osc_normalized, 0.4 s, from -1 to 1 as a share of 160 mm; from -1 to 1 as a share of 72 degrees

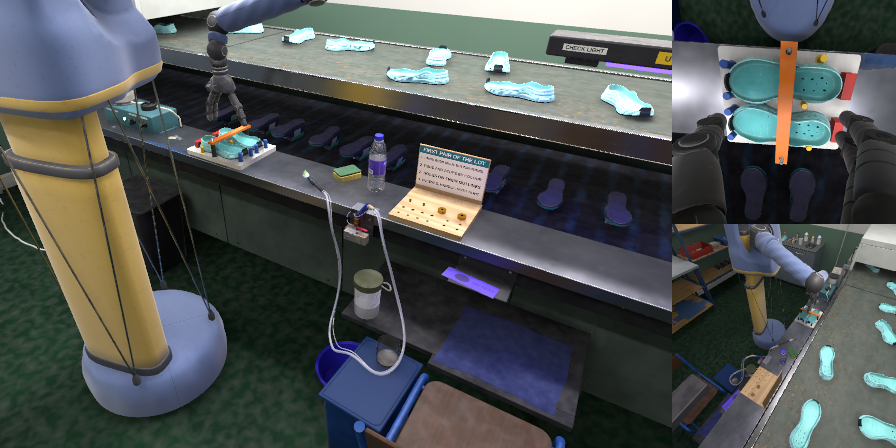R 559 -132 905, -1 -3 -100, 25 97 -3, 150, tips 0 -89 178, 15 84 180, -15 84 180. Base. Camera -1011 -1080 1562, 80 24 -55, 30 -96 1

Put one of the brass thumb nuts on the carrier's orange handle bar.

[-0.001, -0.004, 0.027, 0.000, 0.000, 0.000, -0.91, 0.000, 0.053, 0.000, 0.000, -0.039, -0.003, 0.000, -0.042, -0.003, 0.000, 0.000, 0.000]
